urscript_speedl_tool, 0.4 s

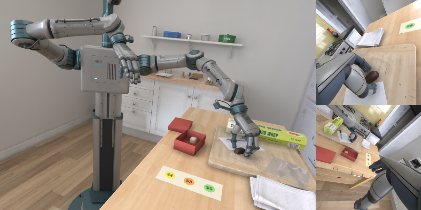R -102 143 770, 0 100 0, 69 0 -72, 93, tips 15 -10 122, 21 103 119, 4 105 123, -13 105 119, -28 101 98. L 351 349 645, 0 100 0, -47 0 88, 44, tips 15 -18 122, 23 -77 123, 6 -77 123, -9 -31 78, -18 -33 70. Camera 382, 3 30 95, 100 -10 0

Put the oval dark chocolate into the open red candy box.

speedl(in_tool([0.000, 0.000, 0.000, 0.00, 0.00, 0.00]), a=5) # right
rq_move(0) # right
set_thumb([0.000, 0.000, 0.000]) # right
set_index([0.000, 0.000, 0.000]) # right
set_middle([0.000, 0.000, 0.000]) # right
set_ring([0.000, 0.000, 0.000]) # right
set_little([0.000, 0.000, 0.000]) # right
speedl(in_tool([0.000, 0.000, 0.000, 0.00, 0.00, 0.00]), a=5) # left
rq_move(152) # left
set_thumb([0.000, -0.009, 0.000]) # left
set_index([0.000, 0.011, 0.000]) # left
set_middle([-0.002, 0.010, -0.001]) # left
set_ring([0.000, 0.000, 0.000]) # left
set_little([0.000, 0.000, 0.000]) # left
